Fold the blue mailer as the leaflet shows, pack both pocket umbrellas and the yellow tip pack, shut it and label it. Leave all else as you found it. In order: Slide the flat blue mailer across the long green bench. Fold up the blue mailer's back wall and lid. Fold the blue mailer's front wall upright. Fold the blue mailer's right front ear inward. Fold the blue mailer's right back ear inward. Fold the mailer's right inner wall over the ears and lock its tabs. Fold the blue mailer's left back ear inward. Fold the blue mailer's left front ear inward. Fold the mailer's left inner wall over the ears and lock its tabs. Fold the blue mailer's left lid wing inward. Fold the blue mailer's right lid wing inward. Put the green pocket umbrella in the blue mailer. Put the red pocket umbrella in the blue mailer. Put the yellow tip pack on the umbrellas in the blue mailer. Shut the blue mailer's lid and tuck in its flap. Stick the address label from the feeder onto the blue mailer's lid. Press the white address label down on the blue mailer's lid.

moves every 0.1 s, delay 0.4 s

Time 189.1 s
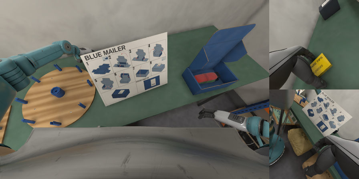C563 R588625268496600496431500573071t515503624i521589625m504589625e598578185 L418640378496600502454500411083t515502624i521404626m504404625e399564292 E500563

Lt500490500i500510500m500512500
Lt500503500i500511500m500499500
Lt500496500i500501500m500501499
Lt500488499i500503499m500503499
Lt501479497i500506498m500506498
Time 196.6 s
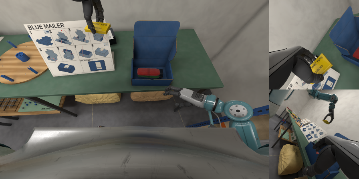C563 R544615295460588524428453551071t515503624i521589625m504589625e590599205 L461560351495600501477500403049t515486624i521422625m504422625e393521292 E500563

B491460512
B492465511
B494471509
B495477507
B496483505
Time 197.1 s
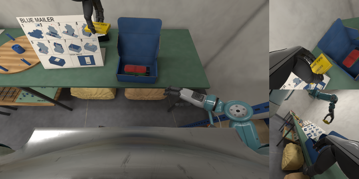C563 R544615295460588524428453551071t515503624i521589625m504589625e590599205 L461560351495600501477500403049t515486624i521422625m504422625e393521292 E500563

B497489504
hold
hold
hold
hold
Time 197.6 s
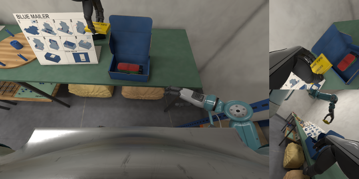C563 R544615295460588524428453551071t515503624i521589625m504589625e590599205 L461560351495600501477500403049t515486624i521422625m504422625e393521292 E500563

hold
hold
hold
L509517502500498500500
L519535505500497500500
